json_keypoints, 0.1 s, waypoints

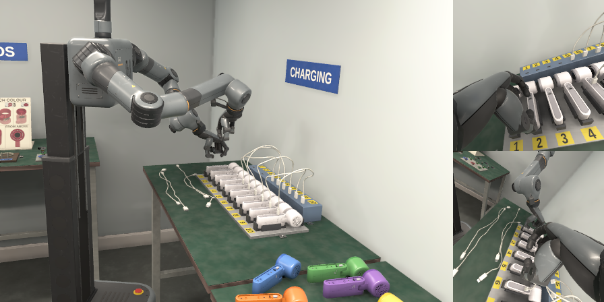R 526 -52 257, -6 -4 -100, -23 97 -2, 9, tips 17 29 108, 26 64 109, 6 44 75, -13 40 67. L 490 174 120, 19 -25 -95, -82 -58 -1, 15, tips 17 -24 108, 26 -68 109, 6 -44 74, -13 -40 66. Base. Camera 600 -1619 627, -4 97 -25, 100 5 5
{"right": {"points": [533.1, -47.8, 376.2, 529.2, -66.0, 256.8, 522.6, -38.2, 256.2], "thumb": [17.3, 28.8, 107.7], "index": [25.5, 64.0, 109.1], "middle": [5.6, 44.0, 75.1], "ring": [-13.1, 40.1, 66.7]}, "left": {"points": [467.5, 204.1, 233.9, 475.3, 163.5, 119.8, 504.3, 184.0, 120.1], "thumb": [17.1, -24.0, 107.7], "index": [25.9, -68.3, 109.0], "middle": [5.6, -43.6, 74.3], "ring": [-13.1, -40.0, 66.2]}, "base": [0.0, 0.0, 0.000]}

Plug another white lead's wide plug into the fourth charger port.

{"right": {"points": [458.7, -22.1, 316.4, 460.2, -38.9, 196.7, 448.8, -12.5, 196.3], "thumb": [17.4, 29.3, 107.6], "index": [25.3, 64.1, 109.1], "middle": [5.6, 44.1, 74.8], "ring": [-13.2, 40.6, 66.7]}, "left": {"points": [410.1, 266.6, 244.7, 422.6, 215.8, 135.2, 451.6, 236.5, 134.7], "thumb": [16.1, -22.7, 108.0], "index": [25.7, -68.4, 108.9], "ring": [-13.3, -40.1, 66.1]}, "base": [0.0, 0.0, -0.001]}
